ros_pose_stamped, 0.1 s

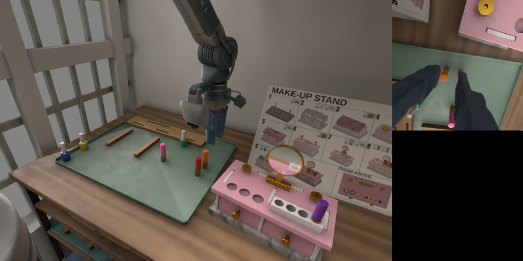R 612 -137 146, 0 -1 -100, -100 6 0, 29. Base. Camera 111 -376 483, 75 44 -49, 52 -85 4
pose: {position: {x: 0.6119, y: -0.1367, z: 0.1458}, orientation: {x: 0.685, y: -0.729, z: 0.003, w: 0.006}}
gripper: {position: 0.0295}
base: {forward: 0.0000, left: 0.0000, turn_left: 0.000}

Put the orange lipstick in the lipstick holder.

pose: {position: {x: 0.6276, y: -0.1107, z: 0.1110}, orientation: {x: 0.685, y: -0.729, z: 0.003, w: 0.000}}
